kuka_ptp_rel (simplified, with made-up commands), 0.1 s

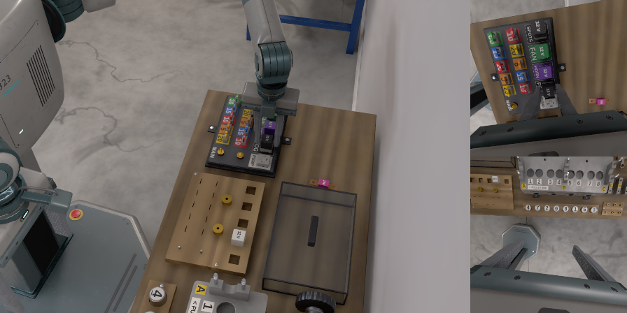R joints 126 70 -90 128 -58 108 -117, 382 -365 317, 0 0 -100, 0 -100 0, 128. L joints 92 45 -102 106 -91 80 -22, 586 241 35, 0 0 -100, 99 11 0, 37. Torso joints 672. Camera 798 -664 1085, -20 60 -77, 95 32 0

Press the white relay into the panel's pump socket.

L: PTP_REL {A1 0.27, A2 0.01, A3 0.14, A4 0.08, A5 0.27, A6 0.26, A7 0.02}
